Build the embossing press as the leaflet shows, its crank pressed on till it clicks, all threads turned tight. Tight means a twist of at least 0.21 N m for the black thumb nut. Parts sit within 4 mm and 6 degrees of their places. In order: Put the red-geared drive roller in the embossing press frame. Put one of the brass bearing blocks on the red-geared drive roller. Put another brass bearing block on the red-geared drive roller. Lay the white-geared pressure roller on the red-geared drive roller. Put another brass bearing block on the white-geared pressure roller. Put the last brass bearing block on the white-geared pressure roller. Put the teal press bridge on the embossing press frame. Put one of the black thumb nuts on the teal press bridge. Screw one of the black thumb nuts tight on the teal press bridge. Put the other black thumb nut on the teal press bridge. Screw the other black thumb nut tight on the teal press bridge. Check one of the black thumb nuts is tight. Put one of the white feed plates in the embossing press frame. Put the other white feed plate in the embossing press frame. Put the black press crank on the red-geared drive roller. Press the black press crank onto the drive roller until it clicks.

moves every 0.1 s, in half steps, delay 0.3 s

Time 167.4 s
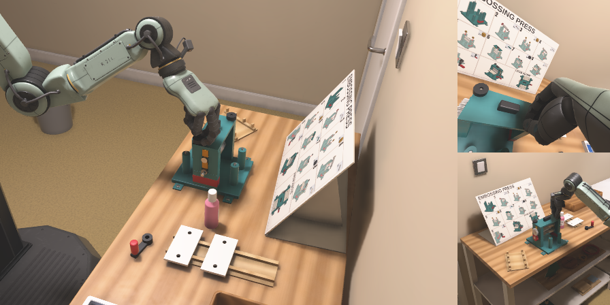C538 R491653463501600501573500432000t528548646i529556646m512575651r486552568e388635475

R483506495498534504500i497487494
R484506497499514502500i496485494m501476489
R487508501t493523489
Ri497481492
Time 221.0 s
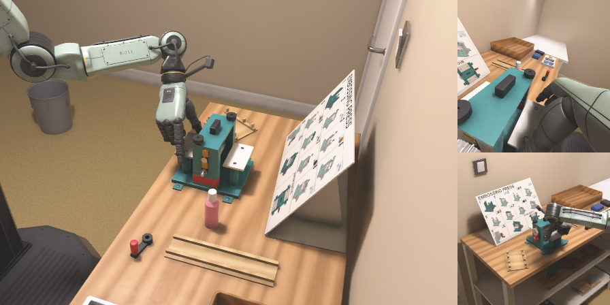C538 R482673480533594492470502404082t519488648i519625648m508553588r487548578e387619487

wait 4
R500496500
R498490499
R496478500
R493466501
R493460501
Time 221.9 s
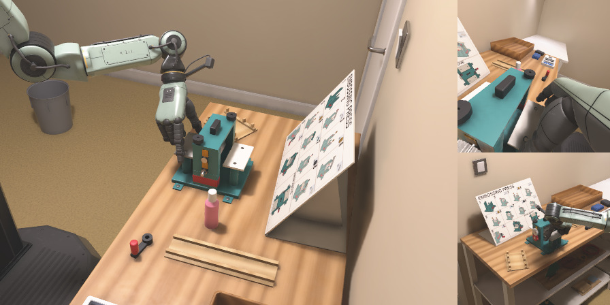C538 R482672480533594492470502404082t519487648i519625648m508553589r487548579e387619487

R493462501
R495474502
R497486501
R500494500
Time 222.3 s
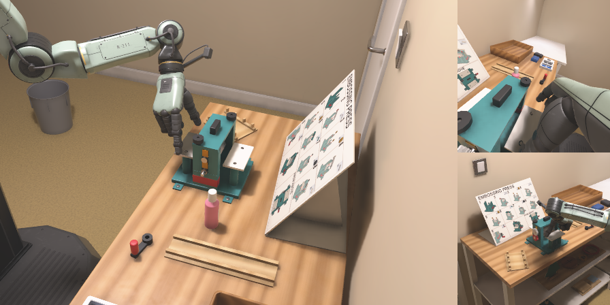C538 R481665480533594492471502404082t519487648i519625648m508553589r487548579e386619487

hold
hold
hold
hold
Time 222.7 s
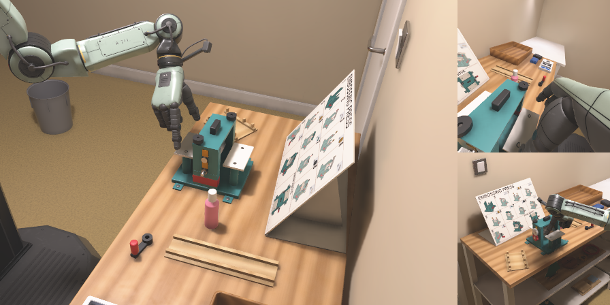C538 R480662480533594492471502404082t519487648i519625648m508553589r487548579e386619487

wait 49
R499500497499498502500t500507501i500493502
R499498493498494506500t500510501i500489502
R496494479493484512500t500512501i500487501
R493492466488476519500t500511500i500489500
R490494452482468527500t500511500i500490500
R489498443477460534500t500511500i500490500
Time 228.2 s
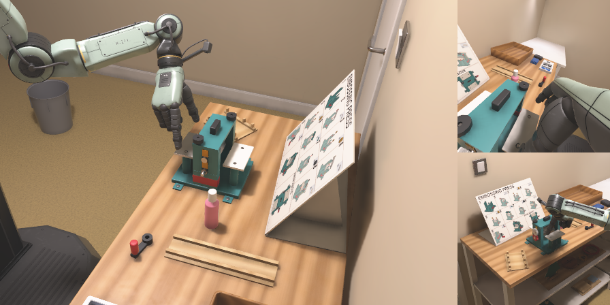C538 R480662480531595492473501404073t519494649i519618650m508553589r487548579e386619487

R488506441475454537500t500511500i500490500
R487512438474454537500t500511500i500490500
R487516438474454537500t500510500i500490500
R485520439474454537500t500509500i500489500
